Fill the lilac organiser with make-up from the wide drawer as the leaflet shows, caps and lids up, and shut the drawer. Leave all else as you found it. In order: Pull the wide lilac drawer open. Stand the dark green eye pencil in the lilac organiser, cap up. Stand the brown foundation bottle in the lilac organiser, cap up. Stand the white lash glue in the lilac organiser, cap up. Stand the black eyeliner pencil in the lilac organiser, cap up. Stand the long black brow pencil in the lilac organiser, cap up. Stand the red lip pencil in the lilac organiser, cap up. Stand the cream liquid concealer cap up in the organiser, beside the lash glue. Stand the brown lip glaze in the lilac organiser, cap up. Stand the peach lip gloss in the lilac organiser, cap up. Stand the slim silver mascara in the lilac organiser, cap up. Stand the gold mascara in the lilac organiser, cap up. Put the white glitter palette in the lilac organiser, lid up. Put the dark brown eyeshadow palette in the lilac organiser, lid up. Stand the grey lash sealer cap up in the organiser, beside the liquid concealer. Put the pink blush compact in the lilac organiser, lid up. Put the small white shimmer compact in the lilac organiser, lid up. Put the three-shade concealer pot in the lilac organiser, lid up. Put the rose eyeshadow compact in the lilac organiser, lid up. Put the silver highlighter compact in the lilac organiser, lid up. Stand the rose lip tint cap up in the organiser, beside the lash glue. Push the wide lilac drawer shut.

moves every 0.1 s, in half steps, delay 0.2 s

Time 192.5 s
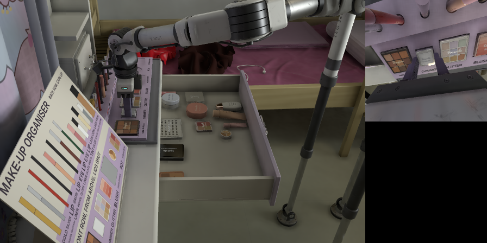C536 R460663495500600501497499600039e536575457

hold
hold
R502504500500500498510
hold
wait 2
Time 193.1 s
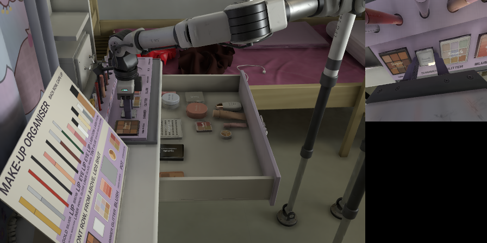C536 R460663496500600501497499600039e536575457

hold
hold
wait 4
R502486500
R506464500
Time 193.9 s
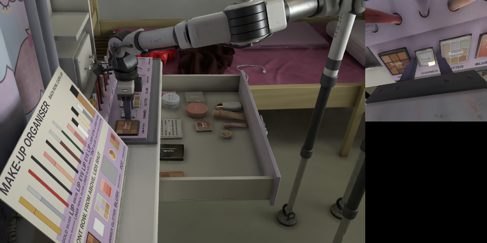C536 R460664496501600501497499600049e536576457

R528456506
R562466514
R592482522
R614494528502500500500
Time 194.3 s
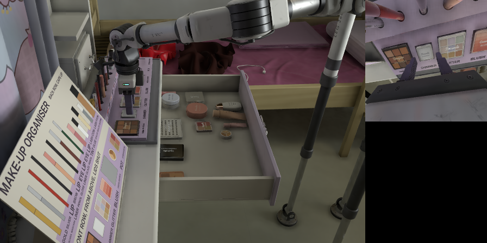C536 R467656497500600500497500600049e539569452

R624504532
R626512532
R624524530
R620534530
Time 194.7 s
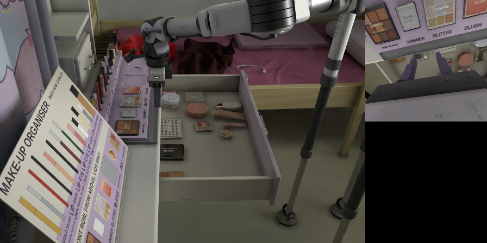C536 R489656502500600501497499600049e549563442

R616544530500502500500
R614554528
R612562526500500498500
R610566526e502552496
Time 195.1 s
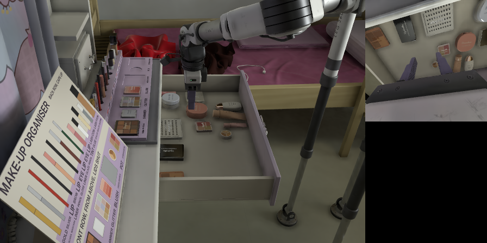C536 R515664508499600500497500600049e553565438

R596570522
R570574514
R544570508
R524562504
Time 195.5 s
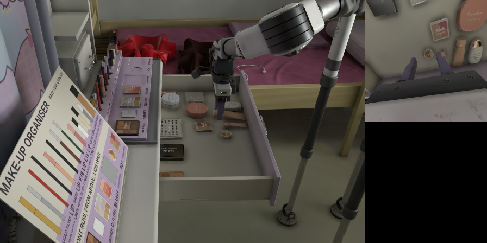C536 R538681513500600500497500600049e553577437

R510544500
hold
R500504500
hold
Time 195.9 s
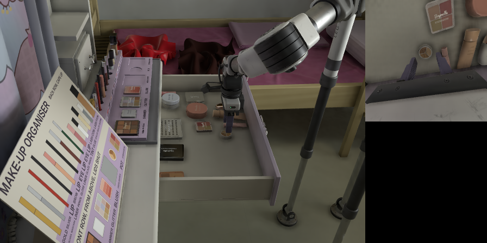C536 R541691514500600500497500600049e553584439

R500500500
R500506500
R498518498500502500500
R496526498
R496530500e502526504
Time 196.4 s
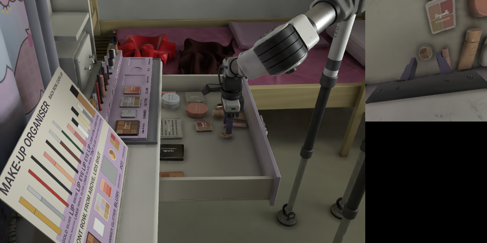C536 R541692514500600500497500600049e553585439

R500530500
R502528498
R502518500
R500508502
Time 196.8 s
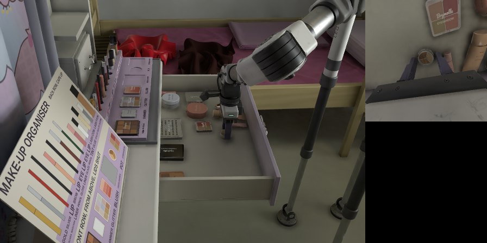C536 R541699514500600500497500600049e553590440

hold
hold
R498496500
R498492500
R500492500
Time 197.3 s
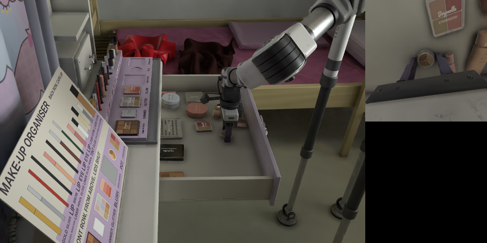C536 R541700514500600500497500600049e553590440

hold
hold
hold
R500500500498500500494
